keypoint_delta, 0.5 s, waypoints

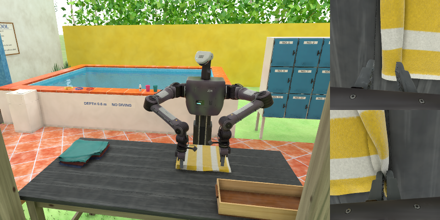R 108 865 1293, 0 100 1, -15 1 -99, 5. L 374 821 1264, 0 100 0, 16 0 99, 37. Base. Camera 898, 0 34 94, 100 1 0

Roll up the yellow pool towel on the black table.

R506492530493502456491490448 L500500502500500498500499498 B500500500
